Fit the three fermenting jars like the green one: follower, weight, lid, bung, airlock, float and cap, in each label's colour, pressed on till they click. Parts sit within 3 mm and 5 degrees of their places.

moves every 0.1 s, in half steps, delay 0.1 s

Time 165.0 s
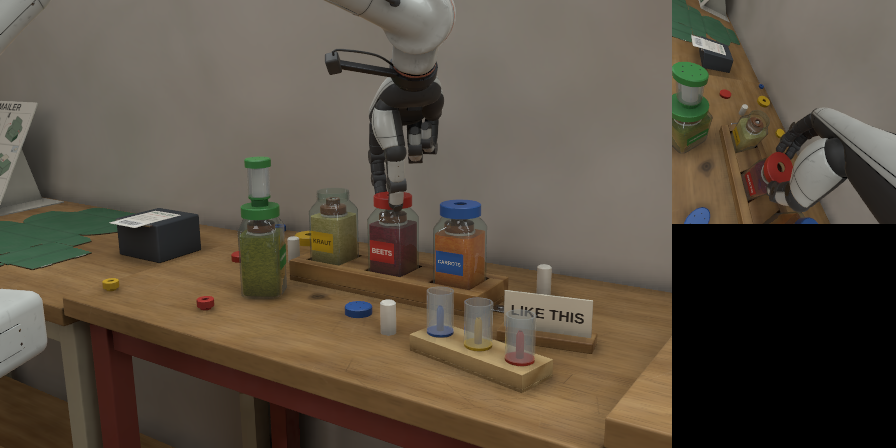C515 R518569534500600502492498600052t521527677i534599678m509600678r486560579l469560572e434474464

Rt500499500i500501500m500501500
Rt500499500i500502500m500502500
Rt500499500i500503500m500503500
Rt500498500i500503500m500503500
Rt500495500i500507500m500507500r500500504l501498504
Rt500497500r500498505l500498504
Rt500500499r500498510l501497508
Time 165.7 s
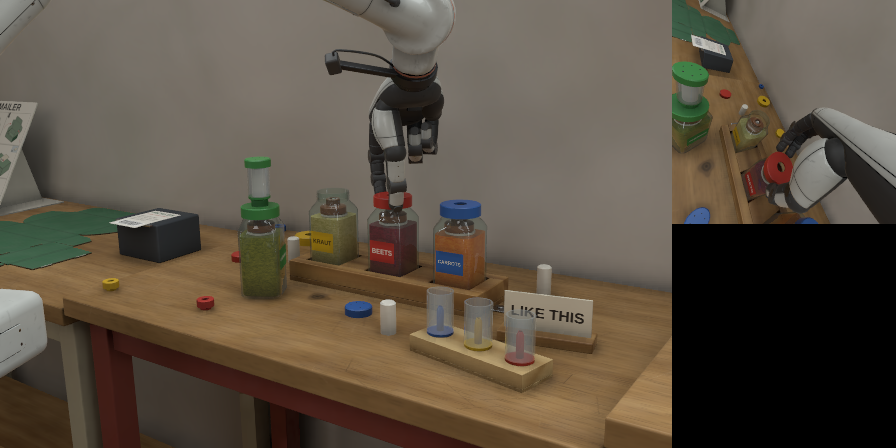C515 R518570534500600502492498600060t521523677i534604678m509605678r486560580l469559573e434473464

Rt500502500l500499505
R497492499t500502500l500500505
R497482499502500499500r500500503l500500502
R500474494506500500500t500506500i500494500m500494500r500499504l501499504
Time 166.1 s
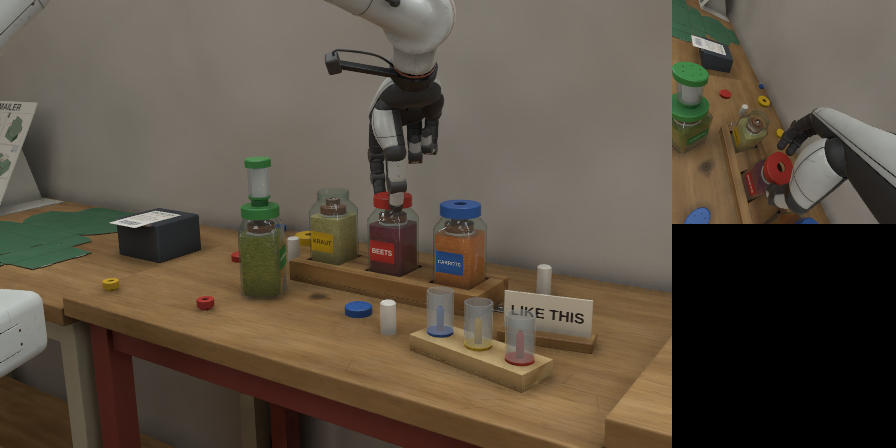C515 R518569534500600502492498600065t521523677i534608678m509609678r486558590l469557580e434473464

R501474487512500502500t500511500i499489500m500488500
R500482485512500502500t500512500i500488500m500487500
Rt500511500i500488500m500487500
Rt500510500i500488500m500487500
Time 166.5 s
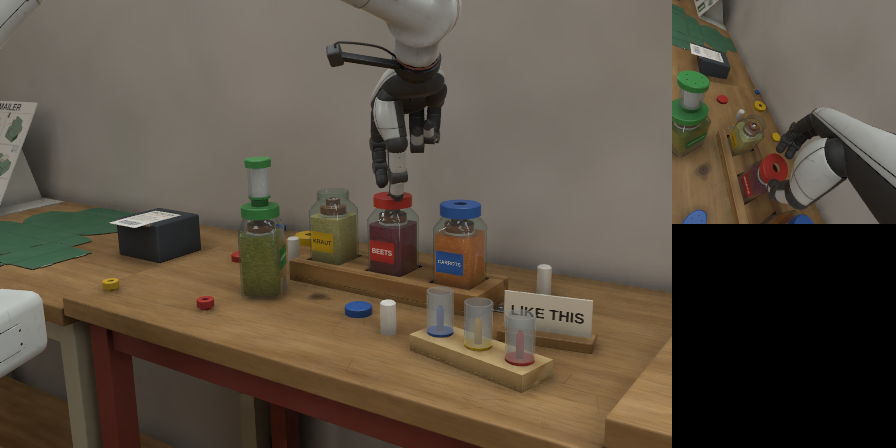C515 R519565532500600509492491599045t521532677i534599678m509599678r486557593l470556584e433472461

Rt500510500i500488500m500493500
Rt500504500i500494500m500494499
Rt500504500i500494500m500494500
Rt500504500i500494500m500494500
